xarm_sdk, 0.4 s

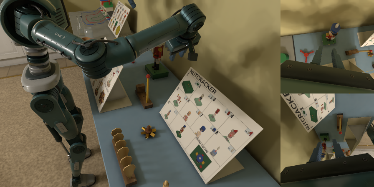R 542 -374 1143, 17 52 -84, -97 -5 -22, 33. L 548 191 1209, 50 -19 -84, -36 -93 0, 28. Base. Camera 182 -949 1474, 27 74 -62, 94 -34 0
right.set_servo_cartesian([542.0, -374.3, 1143.3, -165.3, 29.6, -79.9])
right.set_gripper_position(254)
left.set_servo_cartesian([548.5, 191.4, 1209.1, 180.0, -32.4, -20.9])
left.set_gripper_position(219)
base.move(0.0, 0.0, 0.0)

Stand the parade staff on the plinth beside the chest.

right.set_servo_cartesian([538.7, -370.9, 1136.9, -165.8, 27.4, -75.2])
right.set_gripper_position(277)
left.set_servo_cartesian([548.3, 191.4, 1210.1, 180.0, -32.5, -20.9])
base.move(-0.1, 0.1, 0.0)
